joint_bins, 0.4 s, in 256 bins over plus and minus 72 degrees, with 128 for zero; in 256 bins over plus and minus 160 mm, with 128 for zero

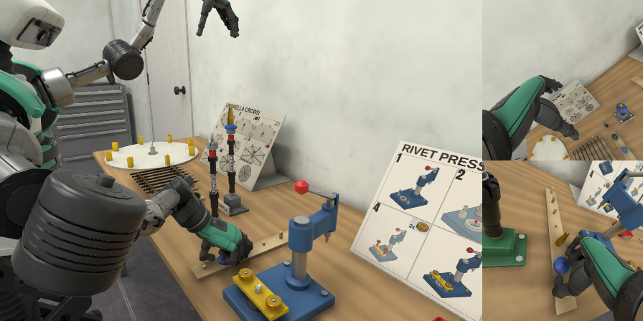R joints 80 66 -101 128 -154 70 -75, 451 -206 9, 4 13 -99, 92 -39 -1, 30, tips 16 16 107, 16 78 107, 6 44 75, -10 40 66, -22 39 60. L joints 113 12 -31 58 37 -115 21, 600 157 534, 0 0 -100, -100 0 0, 96, tips 15 12 123, 21 -106 124, 4 -106 125, -13 -107 122, -28 -104 102. Torso joints 210. Base. Camera 211 -779 468, 42 85 -32, 90 -44 -1

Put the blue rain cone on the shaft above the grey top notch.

128 127 128 127 128 128 128 79 128 128 128 128 128 128 128 128 128 128 128 128 128 128 128 128 128 128 128 128 128 128 255 128 128 128 128 128 128 128 128 128 128 128 128 128 128 128 128 128 128 128
